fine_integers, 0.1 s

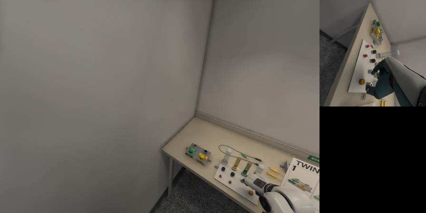R 461 -413 60, 28 -37 -89, 80 60 0, 20, tips 15 23 124, 15 71 125, 7 44 74, -10 40 66, -21 39 59. Base. Camera 80 6 719, 87 12 -49, 14 -99 0
46101,-41337,6020,12086,24117,-2910,1988,1492,2276,12422,1537,7136,12515,665,4392,7388,-987,4038,6558,-2141,3883,5948,0,0,0

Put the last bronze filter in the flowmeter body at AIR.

45745,-41776,5594,12173,24087,-2923,1946,1491,2245,12424,1533,7167,12534,664,4353,7320,-990,4040,6569,-2138,3935,5903,8,-10,-2
